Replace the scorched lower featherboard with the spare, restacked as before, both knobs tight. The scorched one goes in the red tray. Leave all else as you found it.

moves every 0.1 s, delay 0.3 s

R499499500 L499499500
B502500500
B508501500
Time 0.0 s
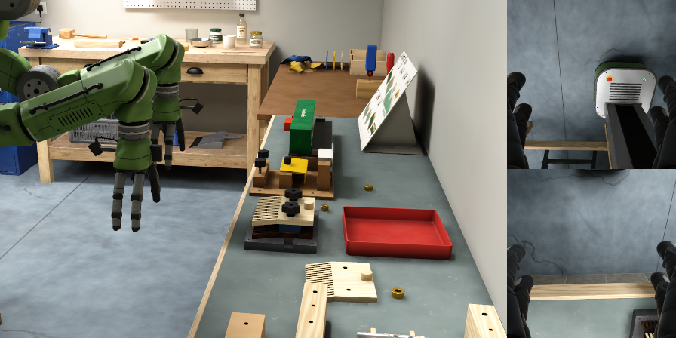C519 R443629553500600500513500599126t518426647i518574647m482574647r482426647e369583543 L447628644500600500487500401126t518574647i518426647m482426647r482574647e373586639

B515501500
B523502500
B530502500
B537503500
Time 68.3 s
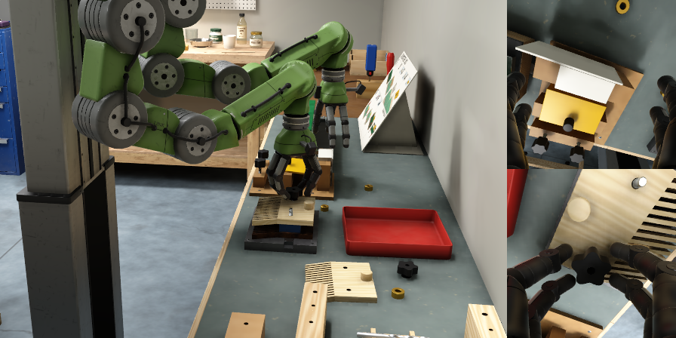C519 R524637605500600500404500471036t518474647i518526647m482527647r482474646e467592556 L552623674500600500520500402126t518574647i518426647m482426647r482574647e483582645

R499500499500556500500
R499499499500556500500
R499499499500556500500e501503501
R499499499500556500500
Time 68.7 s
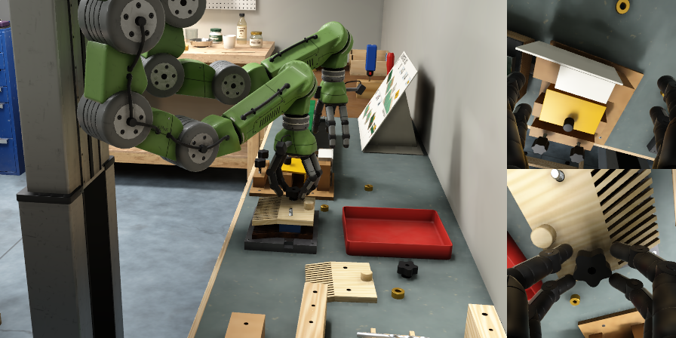C519 R524637605500600500414500551036t518474647i518526647m482527647r482474646e468595557 L552623674500600500520500402126t518574647i518426647m482426647r482574647e483582645

R499500499500556500500e501502500
R499500500500555500500e501500500
R498500499500555500500e501499500
R498499499500556500500e501500500
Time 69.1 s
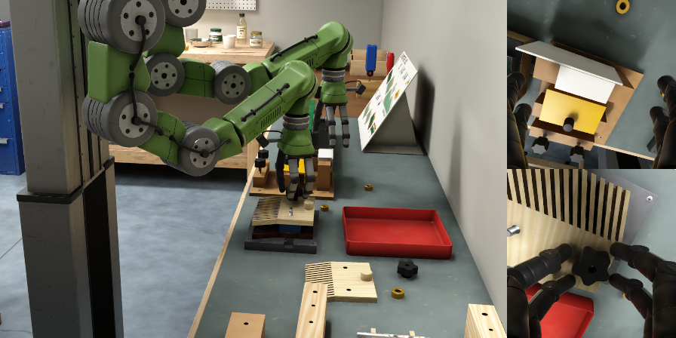C519 R524637605500600500481500598036t518474647i518526647m482527647r482474646e468598557 L552623674500600500520500402126t518574647i518426647m482426647r482574647e483582645

R499499499500556500500e501500500
R499499499500556499500e501500500
R499499499500556499500
R499499499501552500500
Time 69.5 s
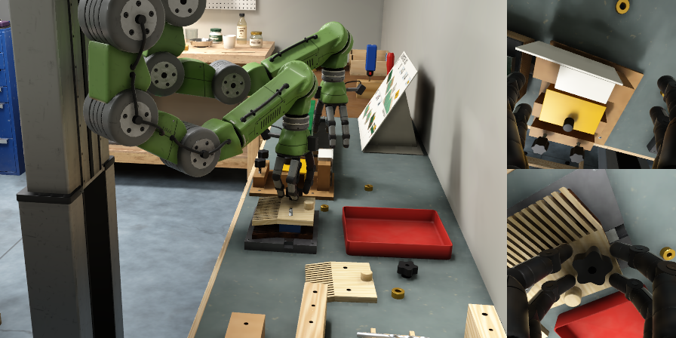C519 R524637605500600500560500580036t518474647i518526647m482527647r482474646e468598557 L552623674500600500520500402126t518574647i518426647m482426647r482574647e483582645

R499499499501533500500e502502501
hold
hold
hold
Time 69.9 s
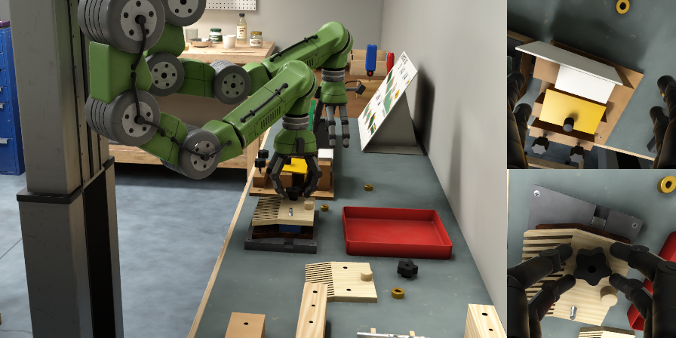C519 R524637605500600500599500511036t518474647i518526647m482527647r482474646e468599557 L552623674500600500520500402126t518574647i518426647m482426647r482574647e483582645

R499500499500503500500t500503500i500497500m500497500r500502500
R499500499500506500500t500509500i500491500m500492500r500508500
Rt500506500i500494500m500494500r500505500
Rt500508497i500488496m500488497r500512497
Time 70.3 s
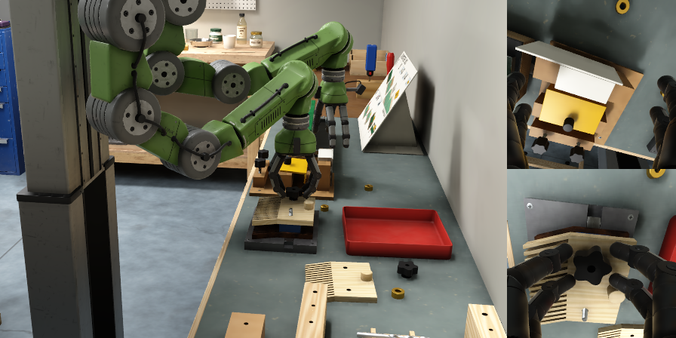C519 R524637605500600500600500501036t518474647i518526647m482527647r482474646e468599557 L552623674500600500520500402126t518574647i518426647m482426647r482574647e483582645

Rt500517492i500477489m500476490r500523490
R499499499500497500500t500528486i500464480m500464480r500536480
R499499499500484500500t500520491i500474487m500475487r500525488
R498498499500470499500t499517492i500474487m500476487
